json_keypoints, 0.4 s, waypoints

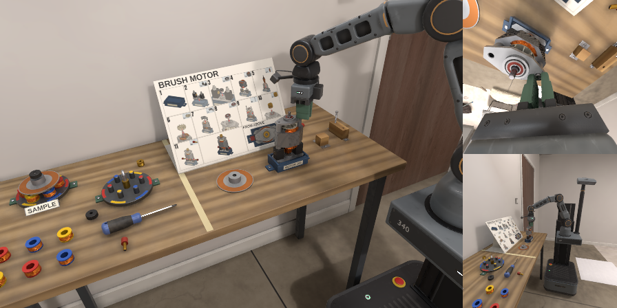R 259 -401 173, -1 2 -100, -78 -63 0, 9. Base. Camera 777 345 634, -29 -78 -56, -92 39 -6
{"arm": {"points": [260.0, -403.1, 293.4, 270.3, -391.9, 173.4, 247.5, -410.5, 173.3]}, "base": [0.0, 0.0, 0.000]}

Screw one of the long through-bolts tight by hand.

{"arm": {"points": [258.4, -404.8, 293.8, 273.5, -387.2, 174.0, 242.8, -419.3, 173.6]}}
